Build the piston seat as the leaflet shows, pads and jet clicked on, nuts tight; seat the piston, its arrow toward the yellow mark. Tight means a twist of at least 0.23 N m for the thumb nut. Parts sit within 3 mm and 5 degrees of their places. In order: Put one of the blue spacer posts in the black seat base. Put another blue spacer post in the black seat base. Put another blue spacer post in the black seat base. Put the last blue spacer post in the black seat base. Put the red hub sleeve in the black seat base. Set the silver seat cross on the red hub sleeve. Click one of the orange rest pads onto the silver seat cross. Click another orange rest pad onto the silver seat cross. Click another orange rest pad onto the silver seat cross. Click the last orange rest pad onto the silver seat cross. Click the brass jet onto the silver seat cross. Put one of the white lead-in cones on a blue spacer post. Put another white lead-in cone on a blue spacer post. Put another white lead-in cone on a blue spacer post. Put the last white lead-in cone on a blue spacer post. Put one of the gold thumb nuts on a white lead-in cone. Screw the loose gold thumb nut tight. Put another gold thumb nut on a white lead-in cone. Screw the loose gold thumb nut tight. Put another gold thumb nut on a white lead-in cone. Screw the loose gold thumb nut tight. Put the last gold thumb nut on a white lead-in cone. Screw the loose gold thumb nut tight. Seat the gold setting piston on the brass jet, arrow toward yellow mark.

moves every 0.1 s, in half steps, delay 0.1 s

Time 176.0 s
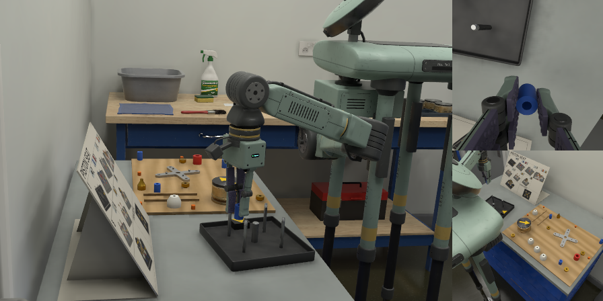C515 R513604520500600500554500416018e585574564

hold
hold
hold
hold
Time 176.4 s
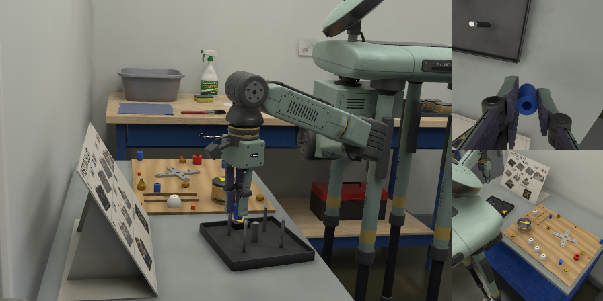C515 R513604521500600500554500416018e586574564

hold
B499499500
B496494500
B491485500
B485476500
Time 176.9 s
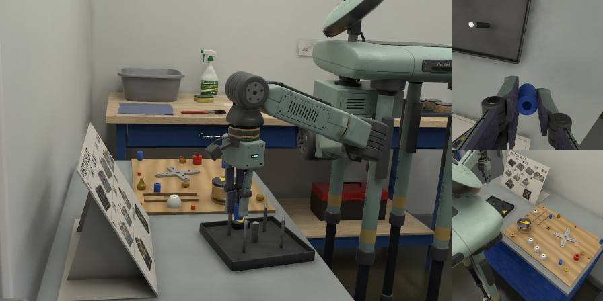C515 R514604522500600500554500416018e586574567

B481468500
B478464500
B477461500
B478463500
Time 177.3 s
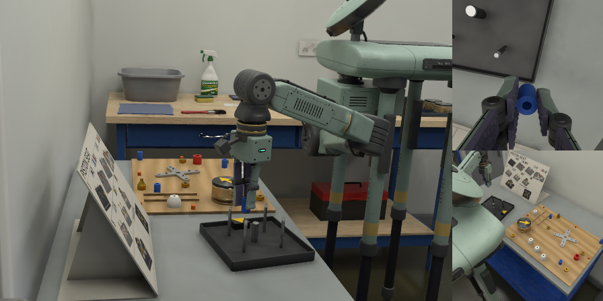C515 R519604536500600500554500416018e592574583

B480467500
B484474500
B488482500
B495492500
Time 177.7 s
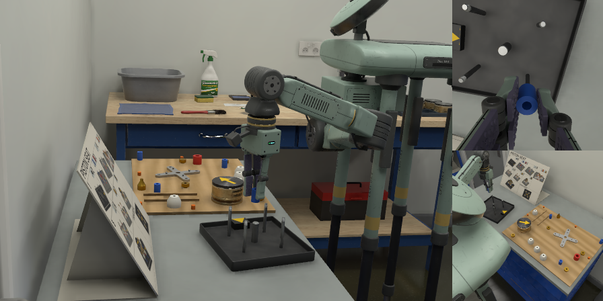C515 R524604550500600500554500416018e596574593

hold
hold
hold
hold
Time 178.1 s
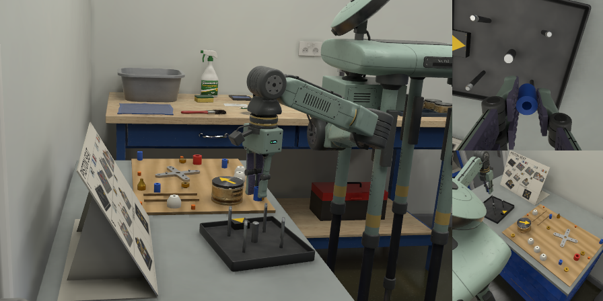C515 R525604551500600500554500416018e597574595

hold
hold
B501501500
B504507500
B509516500
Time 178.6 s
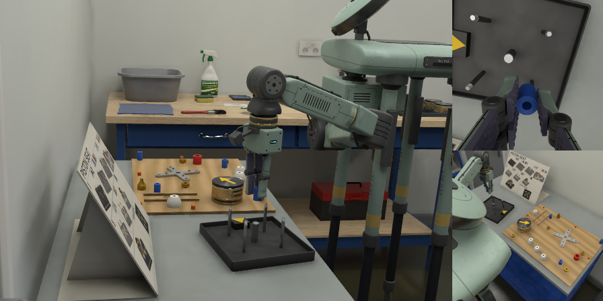C515 R525604552500600500554500416018e597574595

B514525500
B519532500
B522536500
B523538500
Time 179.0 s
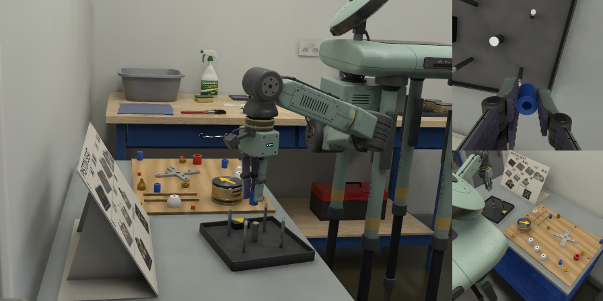C515 R521604540500600500554500416018e592574582

B523538500
B520534500
B517529499
B512520499
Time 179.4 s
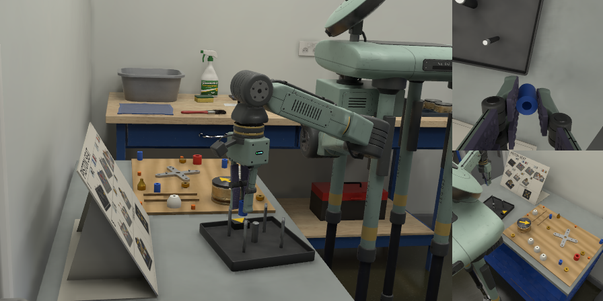C515 R515604525500600500554500416018e587574569

B507511500
hold
hold
hold
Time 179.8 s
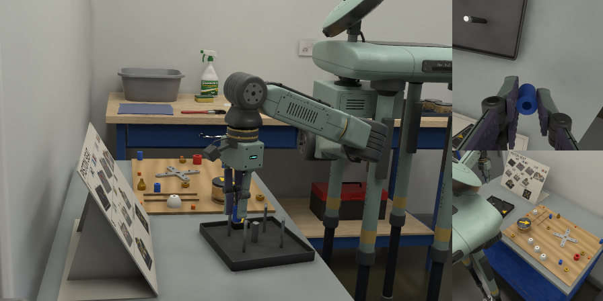C515 R513604519500600500554500416018e585574563

hold
hold
hold
hold
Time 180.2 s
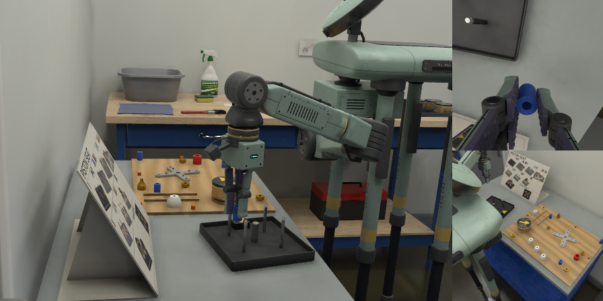C515 R513604519500600500554500416018e585574563

B499498500
B495492500
B490483500
B485474500
B481467500
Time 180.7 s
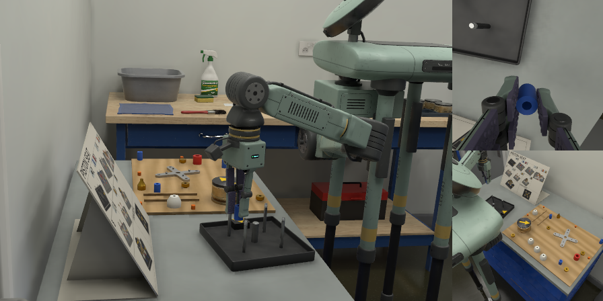C515 R514604524500600500554500416018e587574570

B479463500
B477461500
B478462500
B480466500
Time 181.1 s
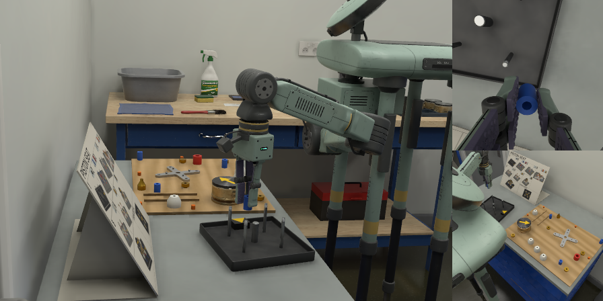C515 R520604541500600500554500416018e593574586

B484471500
B489480500
B494488500
hold
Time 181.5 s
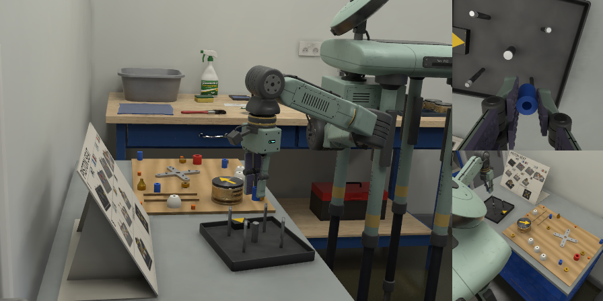C515 R524603552500600500554500416018e597574595

hold
hold
hold
hold
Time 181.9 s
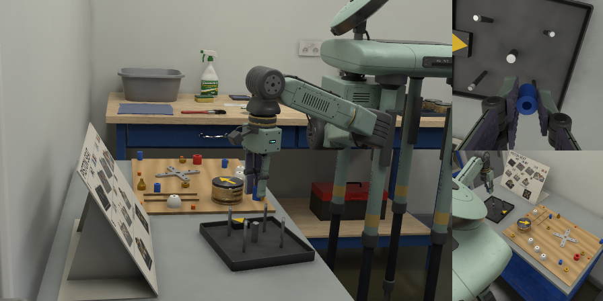C515 R524604552500600500554500416018e597574596

hold
hold
B501498500
B505492500
B510483500
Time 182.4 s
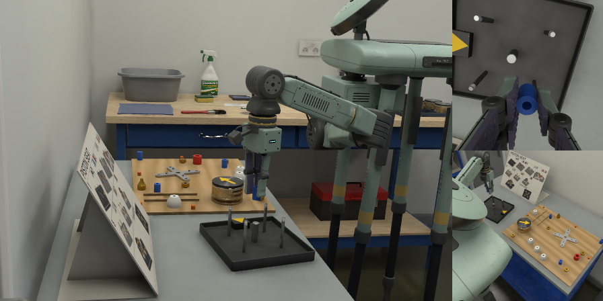C515 R524604553500600500554500416018e596574597

B516474500
B520466500
B522462500
B522462500
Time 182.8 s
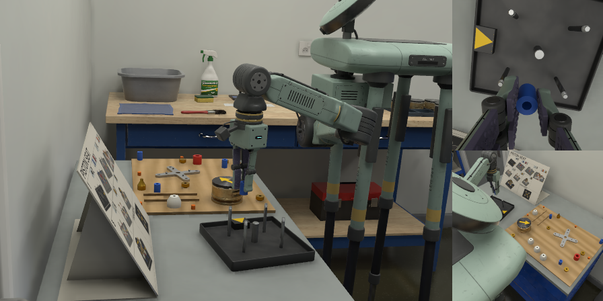C515 R515604563500600500554500416018e589574605

B521464500
B519469500
B515475500
B511482500
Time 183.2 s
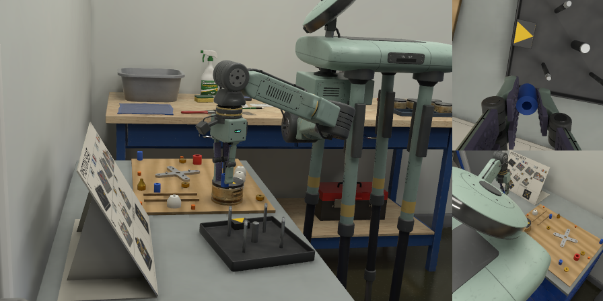C515 R503604576500600500554500416018e576574620

hold
hold
hold
hold
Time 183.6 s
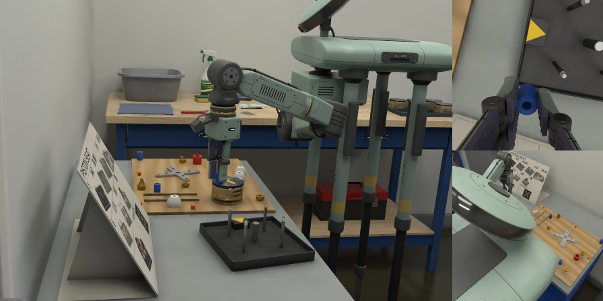C515 R502604577500600500554500416018e575574621

hold
hold
hold
hold
B498504500
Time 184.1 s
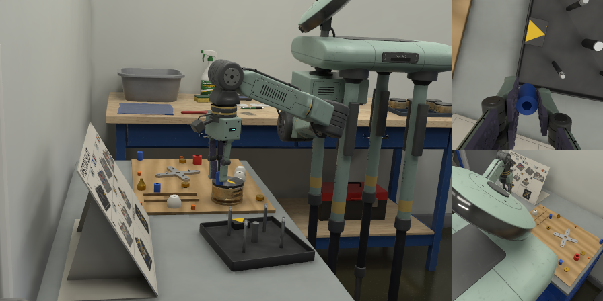C515 R502604578500600500554500416018e575574621

B493512500
B488521500
B483529500
B480535500
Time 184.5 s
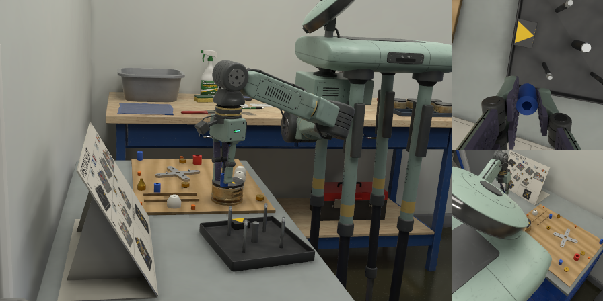C515 R506604573500600500554500416018e578574618

B478539500
B478538500
B480536500
B482532499
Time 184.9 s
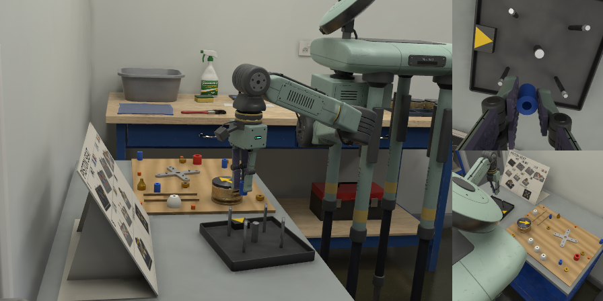C515 R519604558500600500554500416018e592574601

B486525499
B490517500
hold
hold
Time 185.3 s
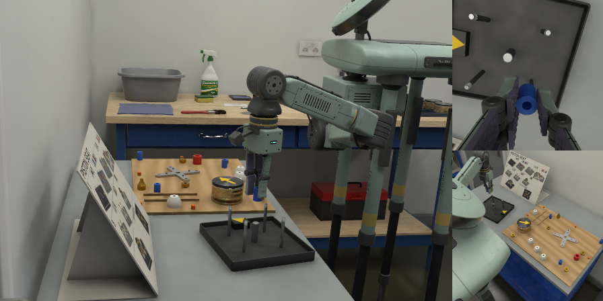C515 R525604551500600500554500416018e597574594

hold
hold
hold
hold
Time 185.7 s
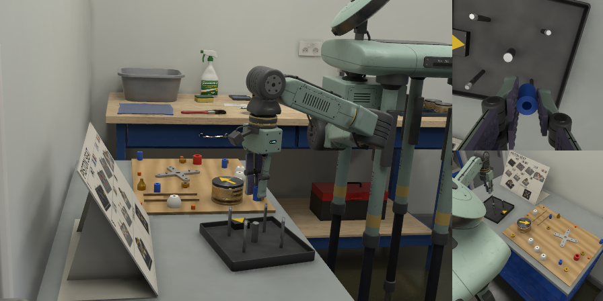C515 R525604551500600500554500416018e597574595

hold
hold
B503504500
B508512500
B513521500
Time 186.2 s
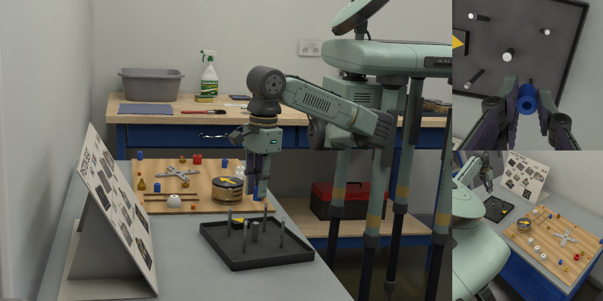C515 R524603550500600500554500416018e596574593

B518530499
B522535499
B524539499
B524538500
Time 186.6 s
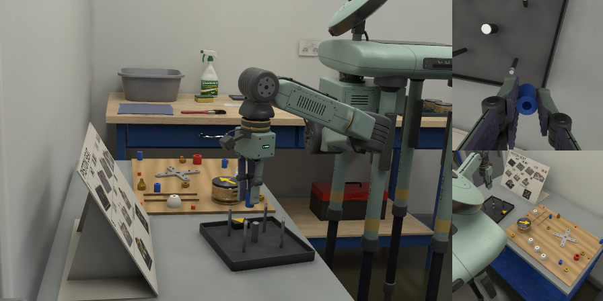C515 R519603537500600500554500416018e592574583

B522535499
B519530499
B514523499
B509514500
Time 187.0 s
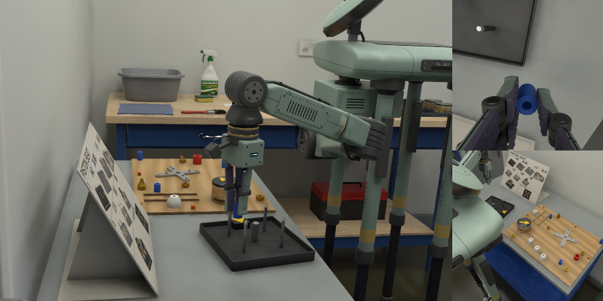C515 R512604522500600500554500416018e586574567

hold
hold
hold
hold
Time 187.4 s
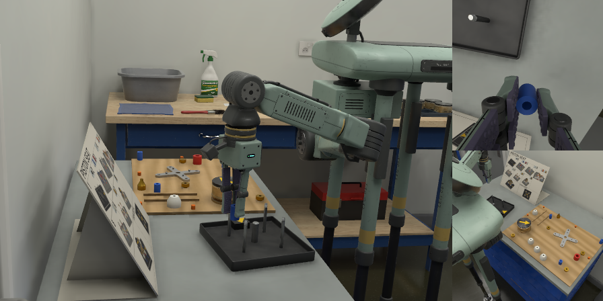C515 R511603520500600500554500416018e584574563

hold
hold
R500498520500492500500e514488505
R498500541500484500500e528476512
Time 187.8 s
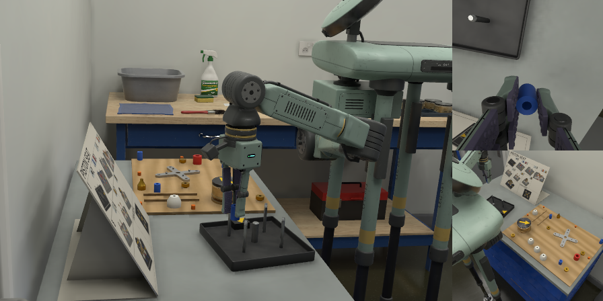C515 R511604521500600500556500417018e585574563

R498498568500474500500e534476513
R497500584500468500500e535484511
R495500595503464500500e531488509
R496500600503462500500e527486510
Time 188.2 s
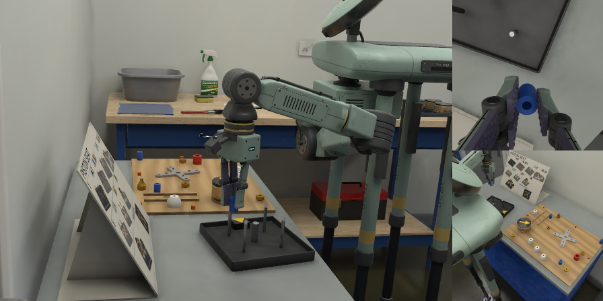C515 R511604534500600499569499428018e590570565

R496498600503462500500e523484511
R495498598503462500500e517484510
R496498597503462500500e513480511
R497498591502464499500e508478511
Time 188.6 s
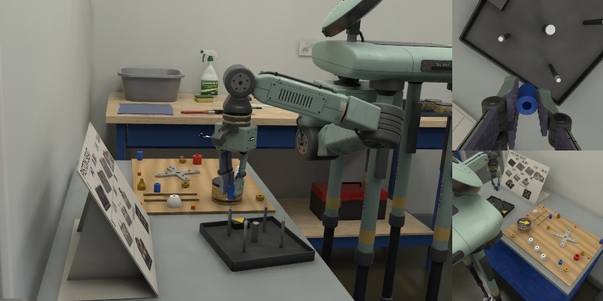C515 R509604557500600499588500452018e596566568

R499498573502472499500e502492503
R498500551503480500500e499502498
R497500527503490500500
hold
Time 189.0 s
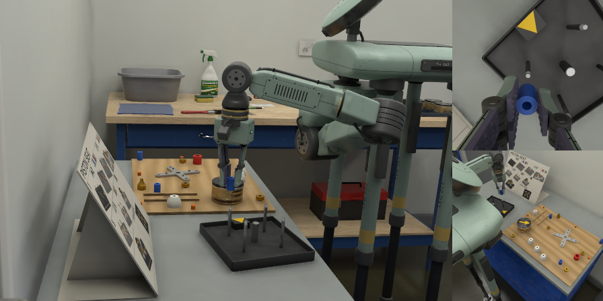C515 R509604568500600500594500466018e597564569

hold
hold
R502514499
R502528496
R504542495
